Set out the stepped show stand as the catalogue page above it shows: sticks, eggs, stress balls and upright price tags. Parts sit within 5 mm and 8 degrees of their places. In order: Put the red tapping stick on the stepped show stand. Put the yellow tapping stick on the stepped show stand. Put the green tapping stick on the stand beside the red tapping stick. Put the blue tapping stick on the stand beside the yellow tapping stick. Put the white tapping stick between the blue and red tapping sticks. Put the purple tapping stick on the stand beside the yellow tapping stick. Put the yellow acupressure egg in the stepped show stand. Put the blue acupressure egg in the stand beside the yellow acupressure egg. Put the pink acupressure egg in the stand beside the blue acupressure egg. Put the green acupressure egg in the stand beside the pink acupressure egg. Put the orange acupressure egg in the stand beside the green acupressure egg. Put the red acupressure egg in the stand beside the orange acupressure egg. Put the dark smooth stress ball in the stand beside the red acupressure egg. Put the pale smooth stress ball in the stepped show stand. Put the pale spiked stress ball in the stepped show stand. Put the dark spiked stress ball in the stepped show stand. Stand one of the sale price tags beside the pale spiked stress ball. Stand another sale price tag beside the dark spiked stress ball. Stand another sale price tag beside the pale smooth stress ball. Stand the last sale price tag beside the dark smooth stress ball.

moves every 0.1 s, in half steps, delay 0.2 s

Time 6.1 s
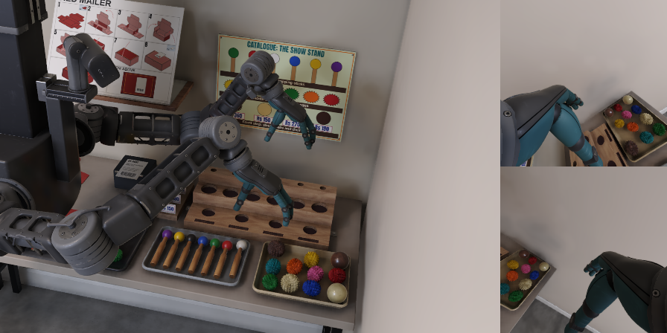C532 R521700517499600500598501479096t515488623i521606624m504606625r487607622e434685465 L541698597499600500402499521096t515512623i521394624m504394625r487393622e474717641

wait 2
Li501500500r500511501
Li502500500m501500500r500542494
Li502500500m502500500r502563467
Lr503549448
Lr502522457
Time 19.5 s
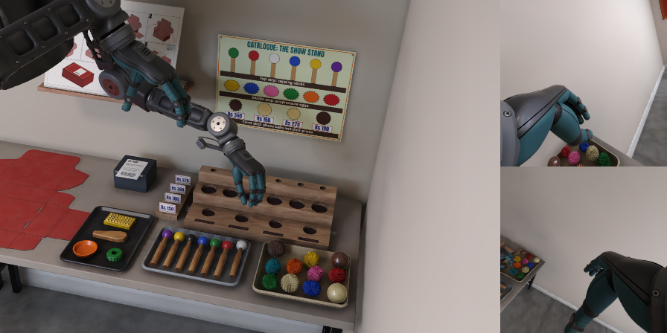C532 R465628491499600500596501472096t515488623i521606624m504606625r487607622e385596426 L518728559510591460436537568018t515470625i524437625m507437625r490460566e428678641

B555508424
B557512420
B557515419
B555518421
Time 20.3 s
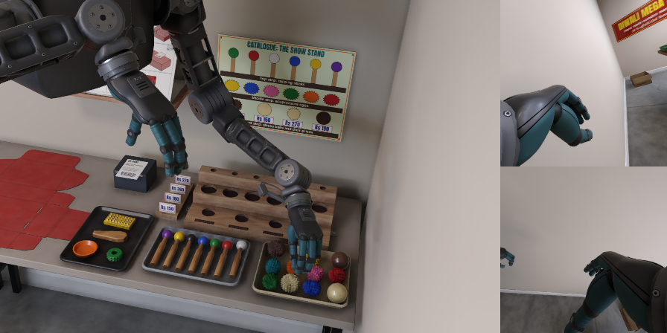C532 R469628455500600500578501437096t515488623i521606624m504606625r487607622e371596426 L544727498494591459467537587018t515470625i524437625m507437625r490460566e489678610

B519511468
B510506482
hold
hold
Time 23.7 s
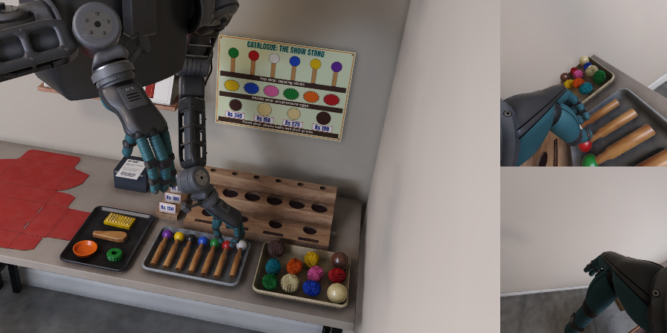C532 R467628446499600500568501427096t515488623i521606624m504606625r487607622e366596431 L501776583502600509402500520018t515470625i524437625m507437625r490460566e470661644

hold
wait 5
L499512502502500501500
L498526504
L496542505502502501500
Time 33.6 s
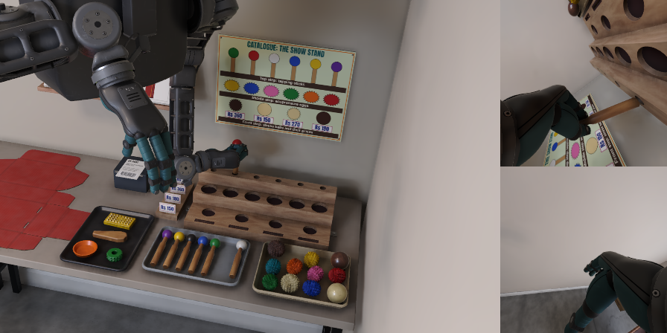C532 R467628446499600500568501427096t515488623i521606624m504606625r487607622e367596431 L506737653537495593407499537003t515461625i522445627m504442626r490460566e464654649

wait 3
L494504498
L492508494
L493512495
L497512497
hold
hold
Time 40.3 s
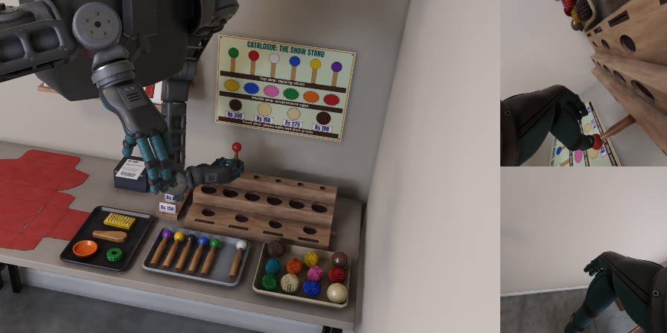C532 R467628446499600500568501427096t515488623i521606624m504606625r487607622e367596431 L501744641537495593407499537039t515480625i524426625m506426625r490460566e460661640

L496502494496500500500i500511500m500510500
L490504487490500502500t500495500m500505500
L482508477481500505500t500495500i500504500m500505500
L474512469471500507500t500496500i500501500
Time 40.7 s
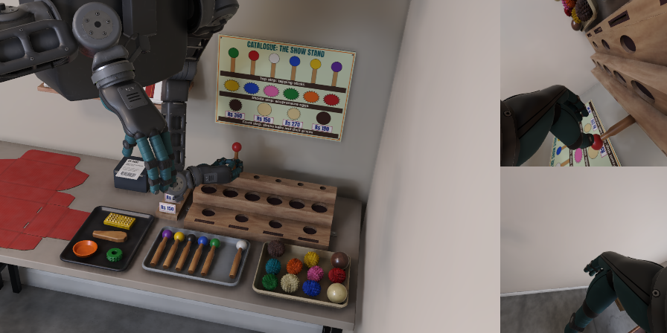C532 R467628446499600501568501427096t515488623i521606624m504606625r487607622e367596431 L501744640537497593407500537027t515475625i524433625m506434625r490460566e460661640

L468516463464500509500t500498500m500501500
L465516459461500510500t500493498i499504499m500503499r500500499
L466516457459500509500t500496499i500501500m500502499r501500500
L466516457459500509500t501492498i500503500m500504499r500500498e504486517
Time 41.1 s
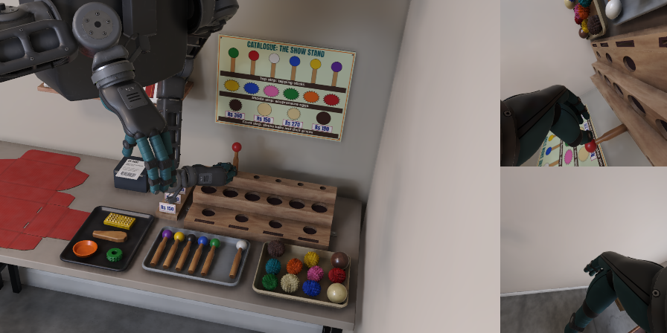C532 R467628446499600501568501427096t515488623i521606624m504606625r487607622e367596431 L495747633537518591407503537020t515471624i524436625m506436625r490460566e456658641

L463516458459500509500t500502501i500499501m500499501r500500501e518490519
L467516460459500509500m500498501e516490518
L465518459459500511500i500498500e503488514
L465518459459500511500e499488513
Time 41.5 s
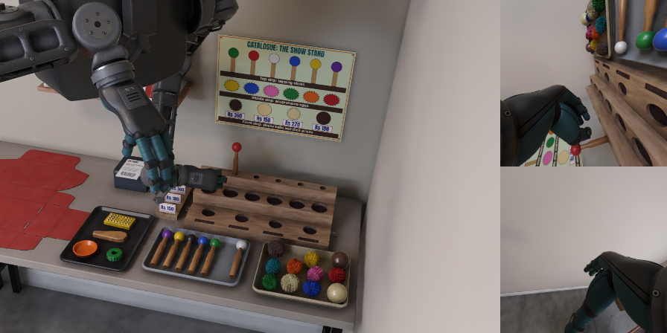C532 R467628446499600500568501427096t515488623i521606624m504606625r487607622e366596431 L489751626535542584407507535012t516465623i524438625m506439625r490460565e457656644

L464516461459500509500t500501500
L466518462459498509500
L466518462459498509500
L466518462459500509500
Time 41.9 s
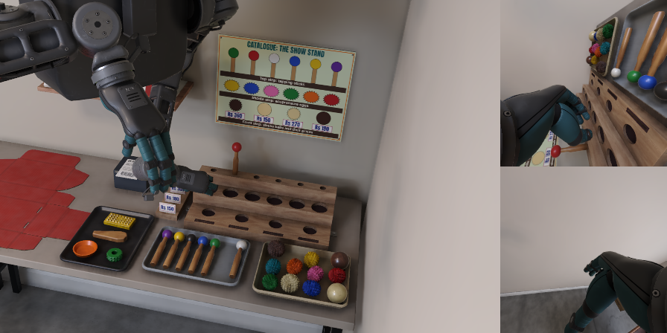C532 R467628446499600501568501427096t515488623i521606624m504606625r487607622e366596431 L481756616530569566406510532018t515469624i524436625m506437625r490460566e457653647

L466518462459500509500
L466520462459500511500
L466520462459500511500
L466520462459500509500
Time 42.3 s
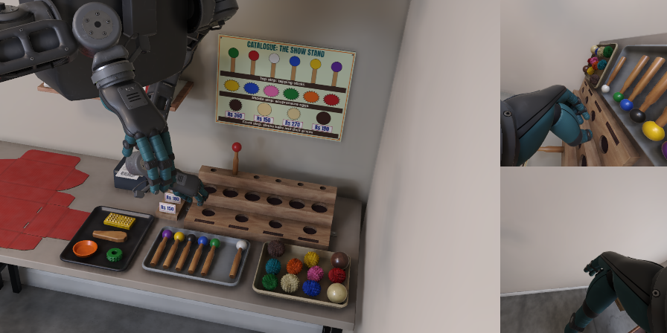C532 R467628446499600501568501427096t515488623i521606624m504606625r487607622e366596431 L474760608525585547405513529018t515470624i524436625m506437625r490460566e458652648

L466522462459500509500
L466524462461500510500
L468530467463500510500
L472536469466500507500
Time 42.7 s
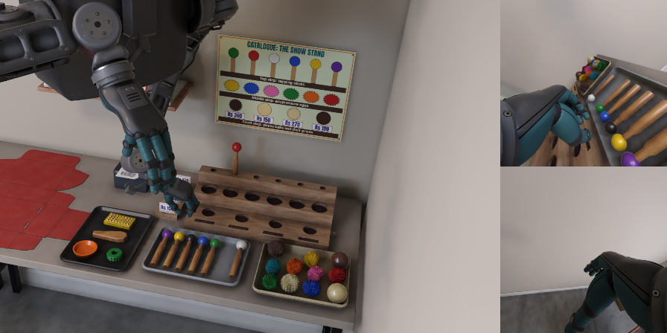C532 R467628446499600500568501427096t515488623i521606624m504606625r487607622e366596431 L466766598518597517404514524018t515470624i524436625m506437625r490460566e460653648

L483538480476500505500
L490534487488500503500e510524481
L497520497
hold
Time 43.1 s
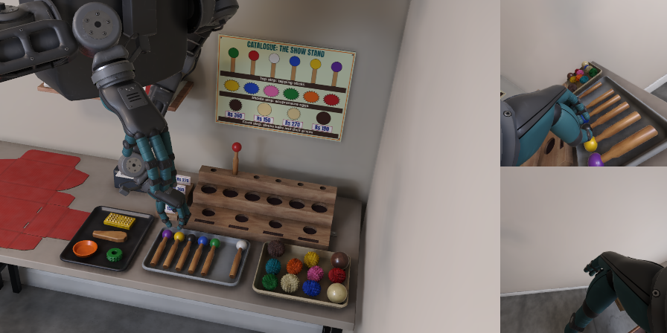C532 R467628446499600500568501427096t515488623i521606624m504606625r487607622e367596431 L461773592514599498403514521018t515470624i524436625m506437625r490460566e462658644

L499500502
hold
hold
L502512501
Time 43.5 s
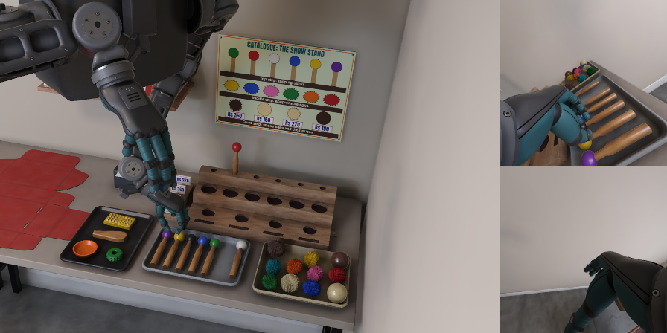C532 R467628446499600500568501427096t515488623i521606624m504606625r487607622e367596431 L461774592513599497403514521018t515470624i524436625m506437625r490460566e462659644

L504528502
L506548500
L507558503500502500500
L506550502
L504534502
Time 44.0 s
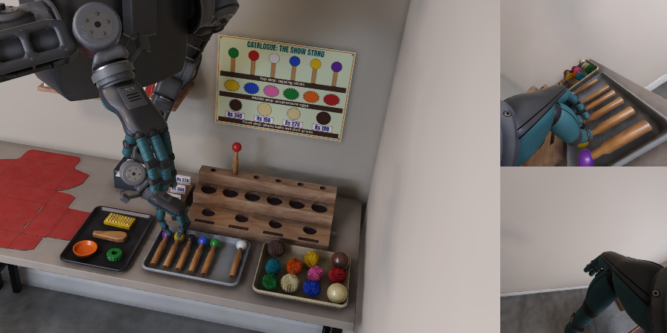C532 R467628446499600500568501427096t515488623i521606624m504606625r487607622e367596431 L462780592513599497403514521018t515470624i524436625m506437625r490460566e462662640

L502522501
L502516501
L503510499
hold
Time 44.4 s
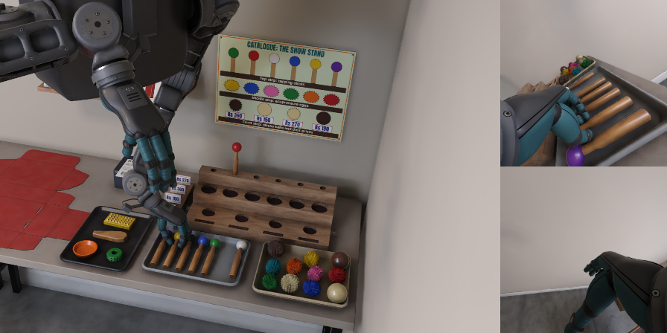C532 R467628446499600500568501427096t515488623i521606624m504606625r487607622e367596431 L463788593514599497403514522018t515470624i524436625m506437625r490460566e462666634

hold
hold
Lt501495500i498503500m499503500
Lt499497501
